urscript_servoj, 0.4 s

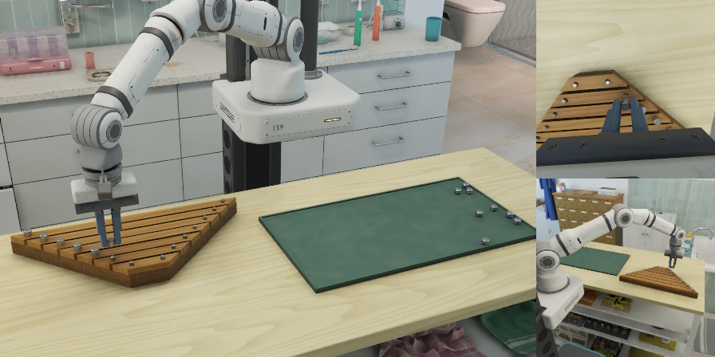R joints 48 63 55 0 62 -47, 544 -529 94, 0 0 -100, -1 -100 0, 14. Torso joints 590. Base. Camera 1626 -635 746, -83 32 -45, 36 93 1
servoj([0.8302, 1.0972, 0.9657, 0.0001, 1.0803, -0.8244])
rq_move(222)
set_torso([0.590])
set_base([0.000, 0.000, 0.0000])

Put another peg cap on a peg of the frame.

servoj([0.8290, 1.1114, 0.9662, -0.0009, 1.0641, -0.8219])
rq_move(255)
